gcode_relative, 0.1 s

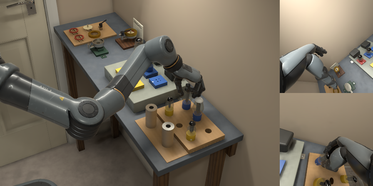R 706 -216 69, -1 0 -100, 94 -34 -1, 26, tips 16 27 123, 26 70 125, 6 69 125, -13 41 62. L 576 230 398, 0 0 -100, -100 0 0, 96, tips 17 13 122, 29 -106 123, 6 -107 125, -18 -107 121. Camera 171 -1111 898, 29 72 -63, 93 -37 0

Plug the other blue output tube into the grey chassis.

T1 G91 G1 X0.0 Y0.0 Z0.0 A0.0 B0.0 C0.0 S11.1
T1 M100 (ring) 0.0 0.0 -1.7
